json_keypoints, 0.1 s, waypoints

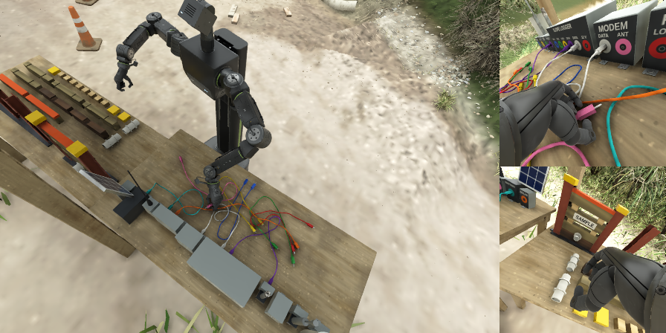R 387 -350 171, -2 26 -97, 100 8 0, 15, tips 14 20 91, 14 59 92, 6 37 62, -8 34 56, -18 33 50. L 480 472 1, 34 -7 -94, -21 -98 -1, 15, tips 14 -20 90, 14 -59 91, 5 -37 62, -8 -34 55, -18 -33 50. Base. Camera 754 872 1182, -43 -31 -85, -69 72 9
{"right": {"points": [389.1, -380.8, 287.1, 369.2, -351.3, 171.2, 404.4, -348.6, 171.2], "thumb": [13.6, 20.1, 90.7], "index": [14.2, 59.0, 91.6], "middle": [5.5, 36.9, 62.4], "ring": [-8.3, 34.2, 55.6], "little": [-17.5, 33.1, 50.1]}, "left": {"points": [439.1, 479.9, 113.9, 476.0, 454.7, 1.1, 483.5, 489.4, 1.4], "thumb": [14.2, -19.8, 90.5], "index": [14.4, -59.0, 91.2], "middle": [5.4, -36.7, 62.1], "ring": [-8.1, -33.7, 55.1], "little": [-17.9, -32.7, 50.1]}, "base": [0.0, 0.0, 0.000]}

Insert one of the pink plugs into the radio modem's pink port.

{"right": {"points": [388.8, -379.9, 287.6, 369.0, -350.4, 171.6, 404.0, -347.6, 171.6], "thumb": [13.7, 20.1, 90.7], "index": [14.2, 58.8, 91.0], "middle": [5.6, 36.9, 62.3], "ring": [-8.4, 34.1, 54.8], "little": [-17.3, 33.1, 49.2]}, "left": {"points": [439.0, 480.6, 114.1, 476.6, 457.7, 1.6, 482.6, 485.6, 1.5], "thumb": [14.2, -24.8, 90.5], "index": [14.4, -55.0, 91.2], "middle": [5.4, -36.8, 61.9], "ring": [-8.1, -33.7, 54.9], "little": [-17.8, -32.7, 50.1]}, "base": [0.5, 0.3, 0.000]}
